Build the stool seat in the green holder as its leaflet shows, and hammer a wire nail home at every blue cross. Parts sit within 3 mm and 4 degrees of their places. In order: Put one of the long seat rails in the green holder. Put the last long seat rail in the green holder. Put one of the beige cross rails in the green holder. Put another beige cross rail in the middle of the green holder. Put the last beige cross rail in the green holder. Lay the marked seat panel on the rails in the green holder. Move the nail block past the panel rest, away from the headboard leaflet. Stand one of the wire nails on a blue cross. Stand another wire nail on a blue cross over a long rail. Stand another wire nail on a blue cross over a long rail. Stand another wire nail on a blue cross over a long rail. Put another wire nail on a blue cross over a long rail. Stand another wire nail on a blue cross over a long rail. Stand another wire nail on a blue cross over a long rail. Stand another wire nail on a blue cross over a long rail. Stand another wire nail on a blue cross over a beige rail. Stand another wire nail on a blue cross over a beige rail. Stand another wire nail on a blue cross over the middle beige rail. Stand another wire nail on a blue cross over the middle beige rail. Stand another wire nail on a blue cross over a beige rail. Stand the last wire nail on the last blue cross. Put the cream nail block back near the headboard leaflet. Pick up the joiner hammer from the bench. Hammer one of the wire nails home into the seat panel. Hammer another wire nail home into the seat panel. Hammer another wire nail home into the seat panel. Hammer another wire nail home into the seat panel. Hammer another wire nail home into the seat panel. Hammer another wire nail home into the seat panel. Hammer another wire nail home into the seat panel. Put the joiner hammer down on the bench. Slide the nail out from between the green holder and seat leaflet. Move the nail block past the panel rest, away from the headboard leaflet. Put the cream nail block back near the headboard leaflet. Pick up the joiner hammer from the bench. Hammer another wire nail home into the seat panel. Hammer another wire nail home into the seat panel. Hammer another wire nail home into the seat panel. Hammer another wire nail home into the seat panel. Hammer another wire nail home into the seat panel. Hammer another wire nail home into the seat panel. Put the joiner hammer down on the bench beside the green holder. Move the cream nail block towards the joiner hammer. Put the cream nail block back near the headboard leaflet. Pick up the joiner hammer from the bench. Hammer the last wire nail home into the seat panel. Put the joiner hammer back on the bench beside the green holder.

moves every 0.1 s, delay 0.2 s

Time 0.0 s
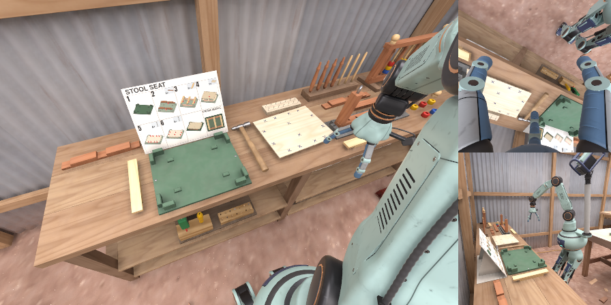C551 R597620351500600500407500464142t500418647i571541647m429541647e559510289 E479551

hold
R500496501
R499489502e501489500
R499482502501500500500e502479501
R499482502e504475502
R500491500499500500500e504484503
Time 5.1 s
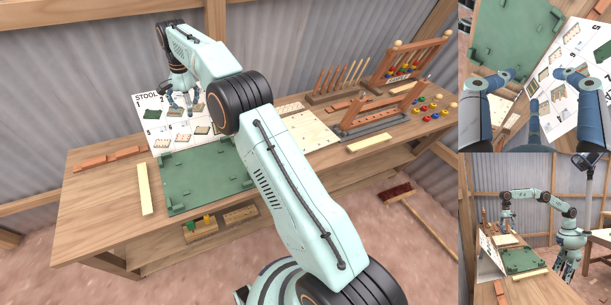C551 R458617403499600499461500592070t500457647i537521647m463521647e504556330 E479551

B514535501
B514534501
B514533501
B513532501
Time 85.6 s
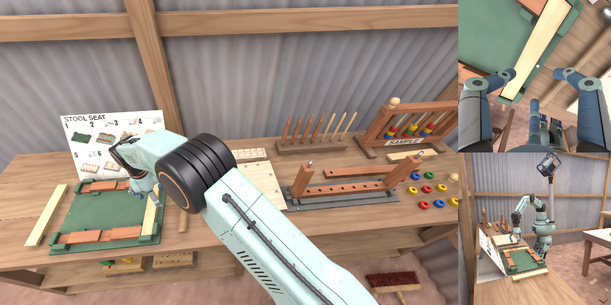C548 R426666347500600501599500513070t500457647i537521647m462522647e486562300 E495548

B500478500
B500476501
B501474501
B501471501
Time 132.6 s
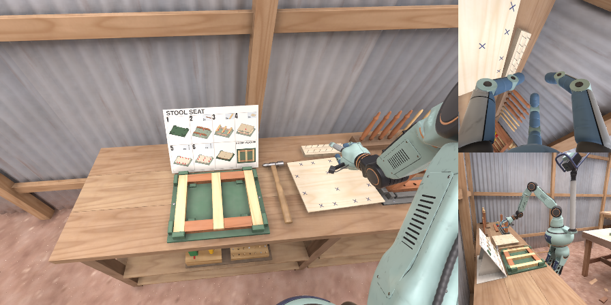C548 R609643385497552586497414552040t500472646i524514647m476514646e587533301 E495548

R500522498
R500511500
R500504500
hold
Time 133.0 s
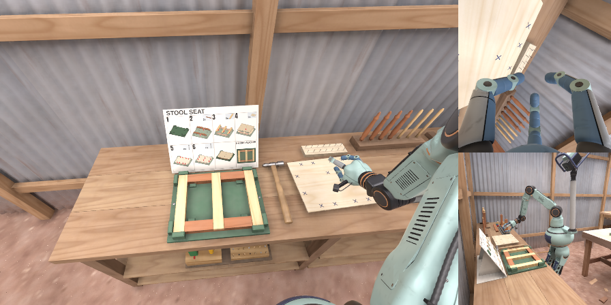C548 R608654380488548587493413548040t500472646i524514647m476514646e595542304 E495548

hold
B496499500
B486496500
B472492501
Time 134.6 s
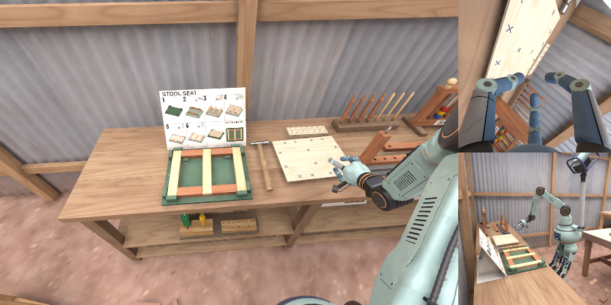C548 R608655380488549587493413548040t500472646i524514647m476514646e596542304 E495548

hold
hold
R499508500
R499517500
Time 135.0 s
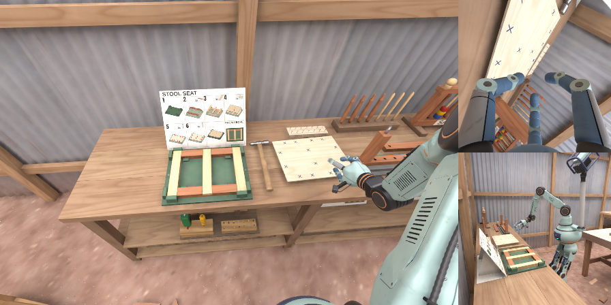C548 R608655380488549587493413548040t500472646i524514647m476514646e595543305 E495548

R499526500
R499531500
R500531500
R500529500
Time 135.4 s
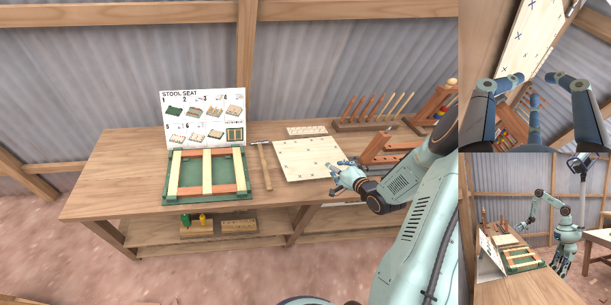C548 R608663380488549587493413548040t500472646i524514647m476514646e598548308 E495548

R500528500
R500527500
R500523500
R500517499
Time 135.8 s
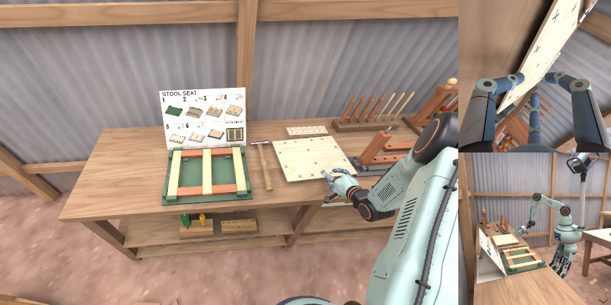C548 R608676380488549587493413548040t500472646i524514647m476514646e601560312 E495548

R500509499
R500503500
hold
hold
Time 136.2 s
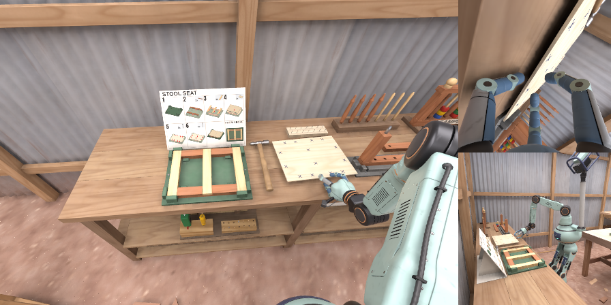C548 R608682380488548587493413548040t500472646i524514647m476514646e603567315 E495548

hold
R497501505
R494501511
R494501514
R496501515
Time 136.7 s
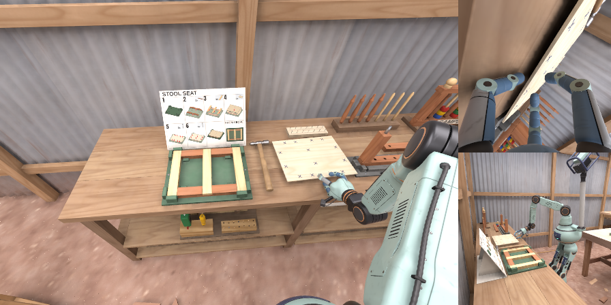C548 R607683382488549587493413548040t500472646i524514647m476514646e602567315 E495548

R497501516
R498501516
R498501516
R498501514
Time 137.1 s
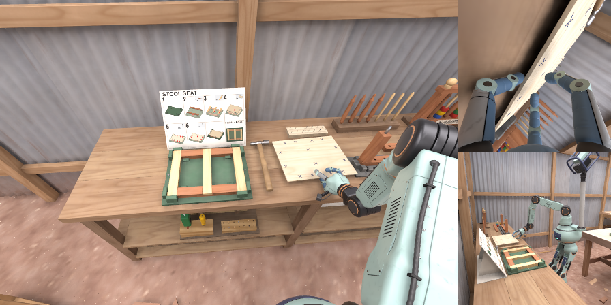C548 R605683388488549586493413549040t500472646i524514647m476514646e599568318 E495548

R499501509
Rt500501500
hold
Rt500500501i495497500m505497500
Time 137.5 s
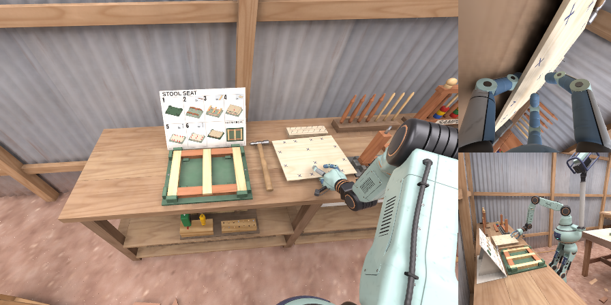C548 R605683392488549586493413549040t500472646i524514647m476514646e597568319 E495548

Rt500503499i496497499m504498499
Rt500514495i484490493m516491493
Rt500525488i473484483m527484483
Rt500529483i468481474m532481474
Rt500520488i478487482m522487482
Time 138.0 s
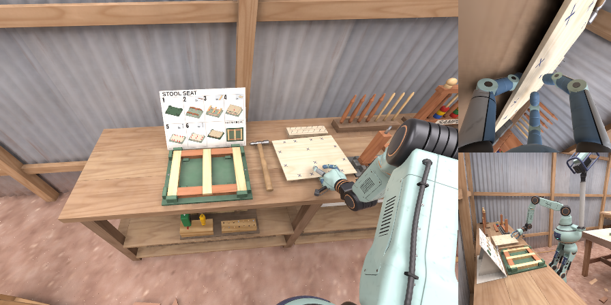C548 R605683392488549586493413549029t500475646i518511645m481511645e597569319 E495548

Rt500523487i480487484m520488485
R500500500
hold
Rt500525485i478486483m521487484
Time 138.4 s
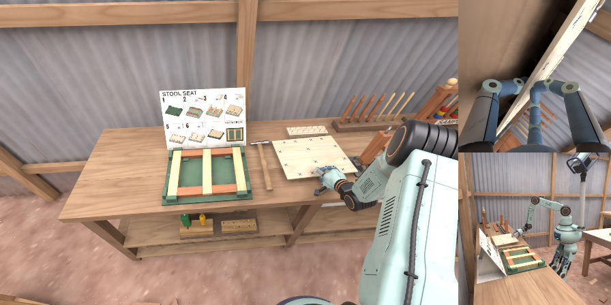C548 R605683393488548587493412548003t500484642i505504638m495504637e597569319 E495548

Rt500526484i477486481m522486482
Rt500527484i476485481m523486482
Rt500527483
Ri476485479
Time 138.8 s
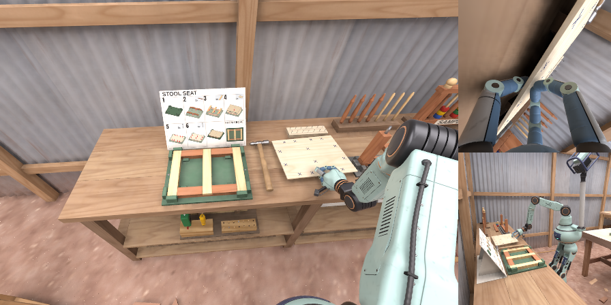C548 R605683393488548587493412548003t500485644i505504640m495504639e597569319 E495548

Rm523485479
hold
hold
hold
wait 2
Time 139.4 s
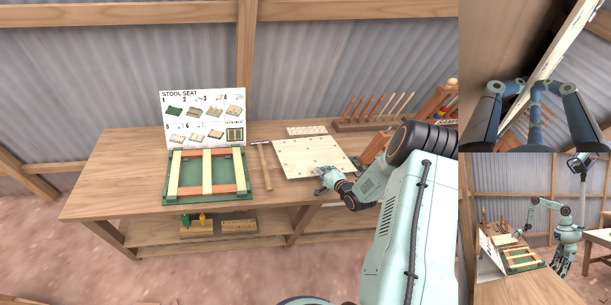C548 R605683393488548587493412547003t500485645i505505641m495504640e597569319 E495548

R500501501
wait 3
R500493500502500500500
R500486500505500501500
R500482500508500501500
R500480499509500501500
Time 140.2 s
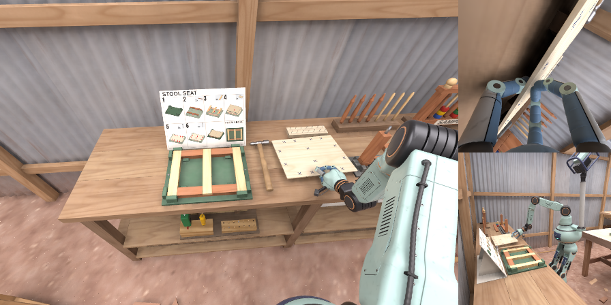C548 R605682393488546588494411546002t500486645i505505641m495504640e597569319 E495548

R500478499509500501500
R500478499510500501500
R500479499510500501500i476484477
R500478500510500501500
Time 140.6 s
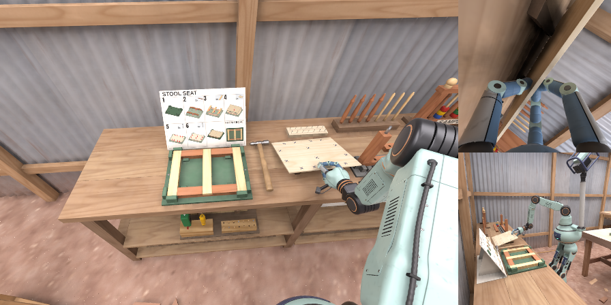C548 R605674393487536592495407536001t500488643i505505641m495505640e598567318 E495548

R500477500511500502500t500522485
R500478500511500502500
R500478500511500501500
R500478500511500501500m524482477
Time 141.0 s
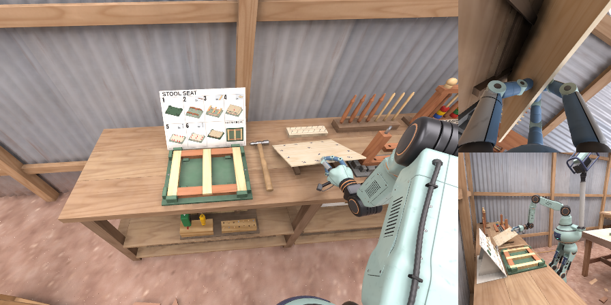C548 R605663393487520597497402520001t500490642i505506642m495506641e599566317 E495548

R500478500510500501500t500521487
R500477500509500501500
R500472500506500501500
R500467500
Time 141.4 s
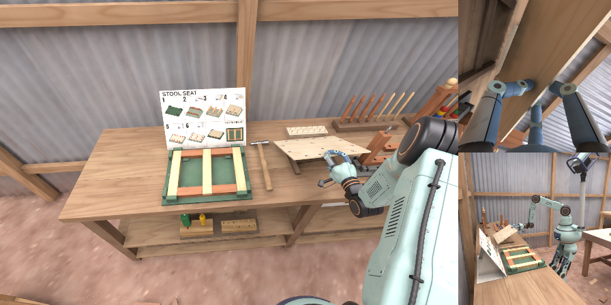C548 R605653393487506599499400506002t500490641i505507642m495507642e599565316 E495548

R499465500i475482475
R496466502502500500500
R487470506
R478478510502500501500
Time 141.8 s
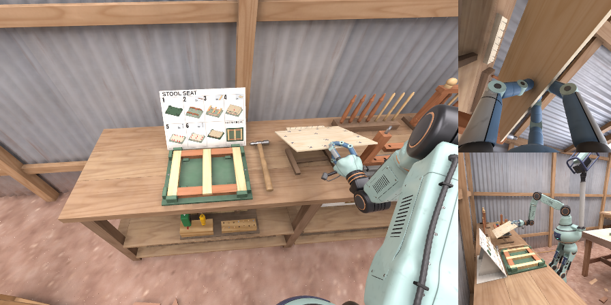C548 R604640393487502599500400502002t500490642i505507642m495507642e597555313 E495548

R471487513502500502500
R467494514503500502500
R466498513503500501500
R466499512503500501500
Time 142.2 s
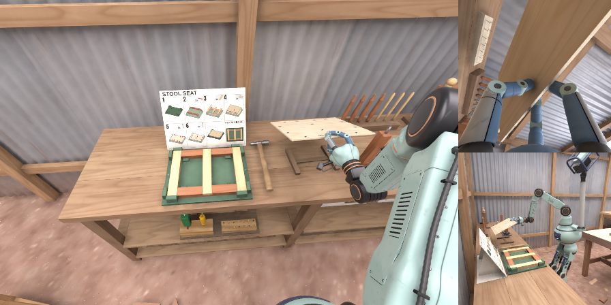C548 R596630397487500599501400500002t500490642i505507642m495507642e588547312 E495548

R465499510
R464499509502500501500
R464499507502500501500
R464499506502500501500
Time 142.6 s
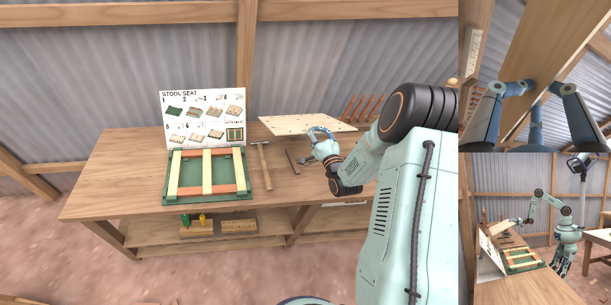C548 R581629402487497599503400498002t500490642i505507642m495507642e578548317 E495548

R464499505502500501500
R465499504502500501500
R464500502
R463500500501500501500
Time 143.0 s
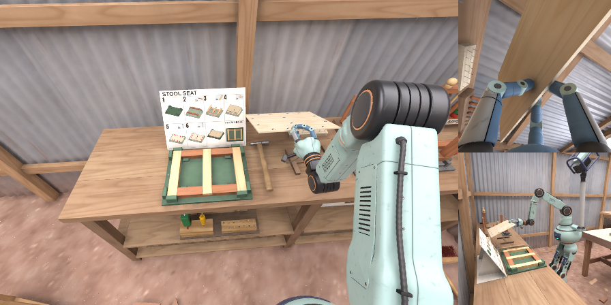C548 R565629405487496599504400496002t500490642i505507642m495507642e567548320 E495548

R464499499
R464499498501500501500
R464500496
R464500495
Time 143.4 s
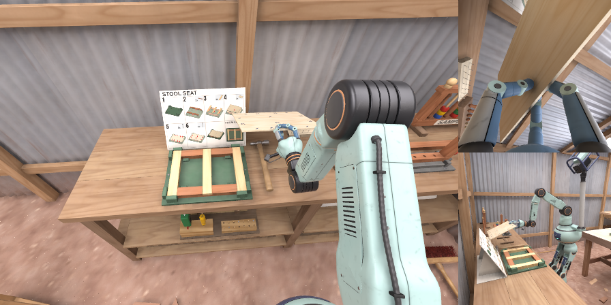C548 R551629405488495599505400496002t500490642i505507642m495507642e556548321 E495548

R464500494501501501500
R464500492
R465500490
R466500489
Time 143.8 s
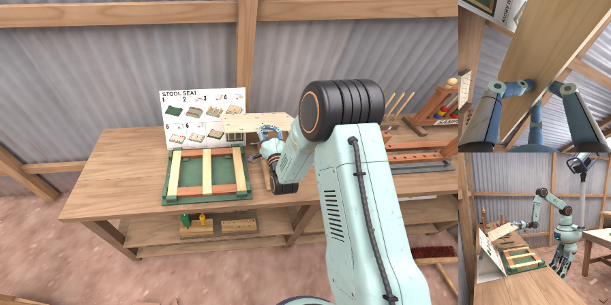C548 R533629403488495599506400496002t500490642i505507642m495507642e543548321 E495548

R466500488500500500500
R466500487
R467500485501501499500
R468500483501501499500
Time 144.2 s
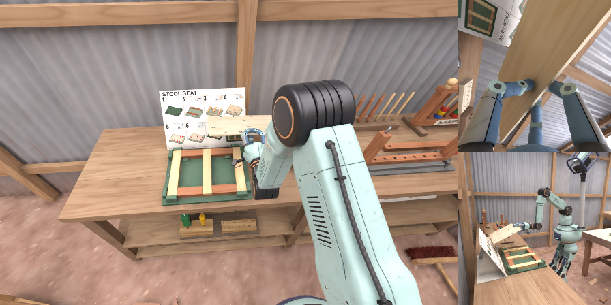C548 R518630398489496599507400496002t500490642i505507642m495507642e532547318 E495548

R469500482
R470499482500500500500
R470500480500500499500
R471500478500501499500
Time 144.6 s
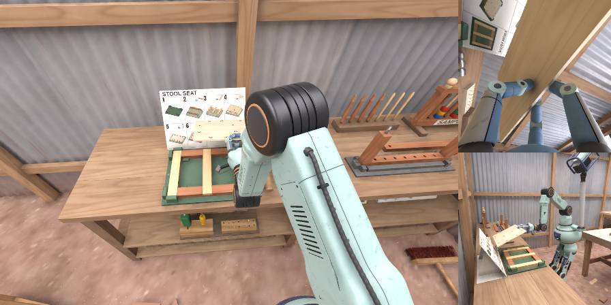C548 R504630390490496599506400497002t500490642i505507642m495507642e520547314 E495548

R471500477500501499500
R473499476500500499500
R474499475500500499500
R475499475500500498500
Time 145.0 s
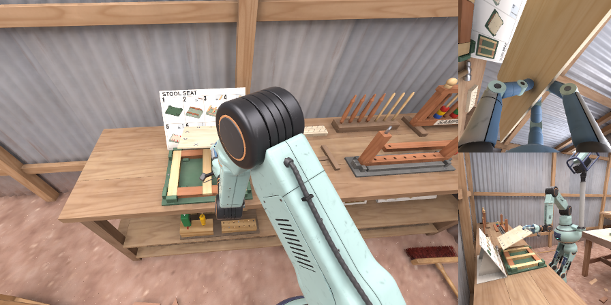C548 R491630381491498600504400498002t500490642i505507642m495507642e509546308 E495548

R476501473
R479504473501501498500
R483514479
R488525486
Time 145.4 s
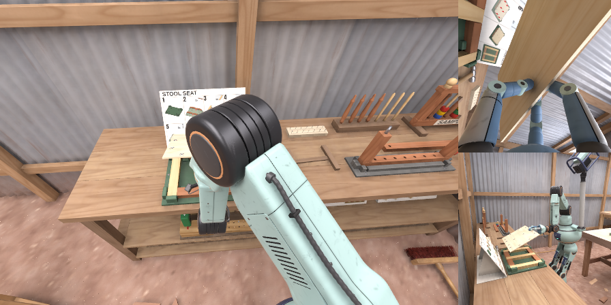C548 R480630369490500600502400500002t500490642i505507642m495507642e500545300 E495548

R494532493500500500500
R498533498
R501530500
R501524500
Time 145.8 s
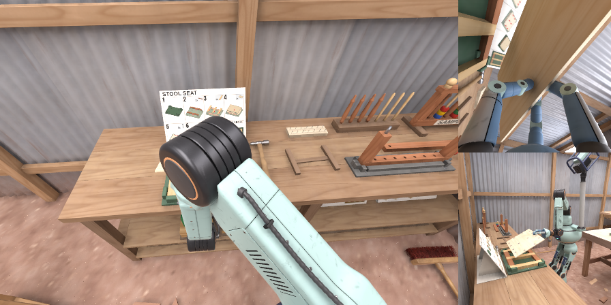C548 R475640362491500600500400500002t500490642i505507642m495507642e491554298 E495548

R500513500
hold
hold
hold
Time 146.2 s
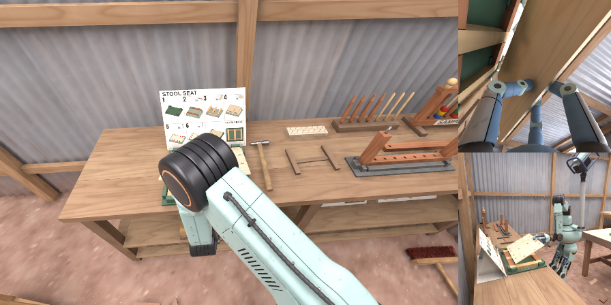C548 R475651362491500600500400500002t500490642i505507642m495507642e488564301 E495548

hold
hold
hold
hold
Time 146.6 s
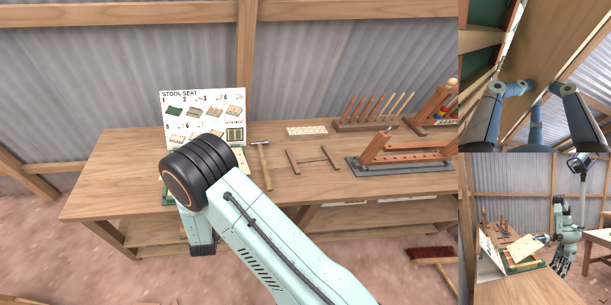C548 R475650362491500600500400500002t500490642i505507642m495507642e488563301 E495548

R500499500
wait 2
R498504501
R496509502501501500500
R497512501
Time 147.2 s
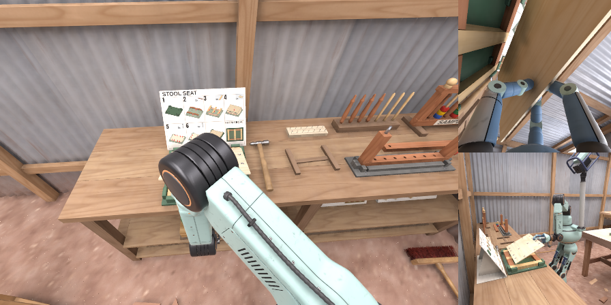C548 R475651362491500600500400500002t500490642i505507642m495507642e488563301 E495548

R499511500
R501510499500500500500
R501509499498500500500
R500509498495500499500
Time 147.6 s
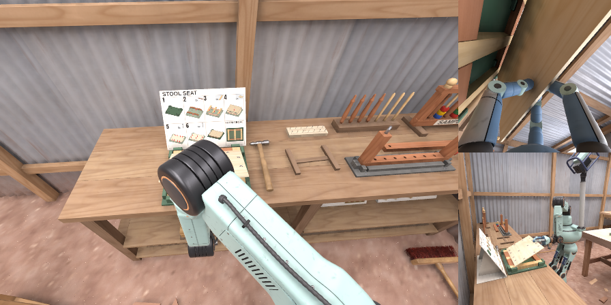C548 R474655363492500600500400500002t500490642i505507642m495507642e486568302 E495548

R500511496493500499500
R501512496492500500500
R501513496492500500500
R500513497492500499500
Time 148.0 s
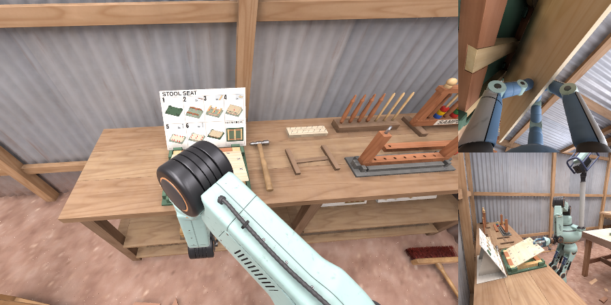C548 R474661362492509599499400509001t500490642i505506642m495506642e486568301 E495548

R500513497491500499500i475483476
R500511497491500500500t500522485
R500511498491500500500
R500511498490500499500
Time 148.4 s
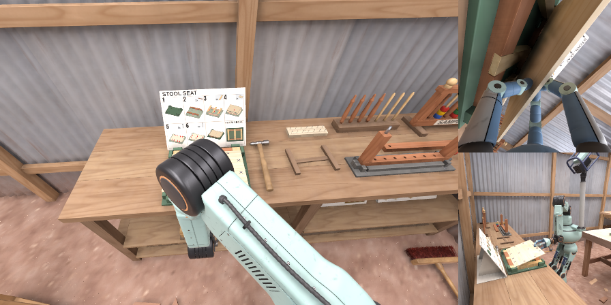C548 R474667360492522597498402522001t500489643i505505642m495505641e486567301 E495548

R501511498490500499500
R501510498492500499500
R500509498493500500500
R500508499493500500500t500525483
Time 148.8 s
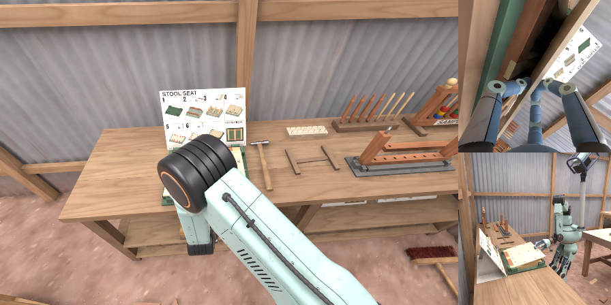C548 R474672359493534594497406534002t500487644i505505642m495505641e487564301 E495548

R500507499493500499500
R500507499494500499500
R500506499495500500500
R500504499
